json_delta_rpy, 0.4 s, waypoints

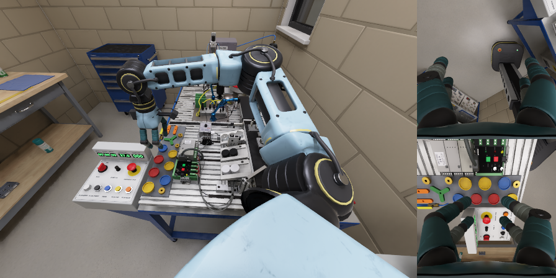R 484 -180 208, 0 0 -100, -67 75 0, 44, tips 19 -30 131, 19 30 131, -19 30 131, -19 -30 131. L 379 301 304, 0 0 -100, 0 -100 0, 112, tips 19 66 131, 19 -66 131, -19 -66 131, -19 66 131. Base. Head -46 46. Camera 110 -57 570, 48 -50 -72, -72 -70 0

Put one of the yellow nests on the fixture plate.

{"right": {"position": {"x": 1.7, "y": -6.9, "z": -159.0}, "rotation": {"roll": -0.1, "pitch": 0.1, "yaw": -0.6}, "thumb": {"thumb_x": 0.0, "thumb_y": 0.2, "thumb_z": -0.3}, "index": {"index_x": 0.0, "index_y": 0.2, "index_z": 0.0}, "middle": {"middle_x": 0.0, "middle_y": 0.3, "middle_z": 0.0}, "ring": {"ring_x": 0.0, "ring_y": -0.3, "ring_z": 0.0}}, "left": {"position": {"x": 0.0, "y": 0.1, "z": -0.1}, "rotation": {"roll": 0.0, "pitch": -0.1, "yaw": 0.0}}}
